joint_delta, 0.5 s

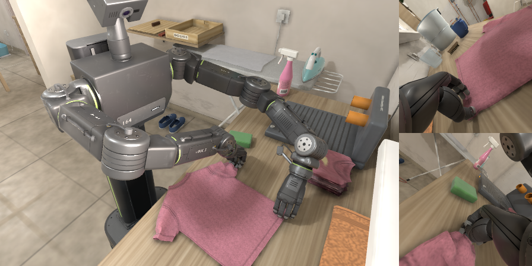R joints 94 3 -111 93 96 -32 -4, 399 171 11, 0 0 -100, -3 100 0, 0, tips 13 56 94, 18 39 102, 4 33 99, -10 40 102, -23 41 92. L joints 76 29 -80 57 112 -64 -62, 627 123 23, 1 -4 -100, -17 98 -4, 24, tips 12 -20 104, 17 -57 105, 3 -57 105, -11 -58 102, -23 -60 92. Torso joints 704. Base. Camera 769 -354 647, -56 55 -62, 70 71 0

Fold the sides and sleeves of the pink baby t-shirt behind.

R500500500499500500499500t504514488i498483490m500500500r500500500l500500500 L488500502498497507492499t500500500i500500500m500500500r500500500l500500500 B500500500
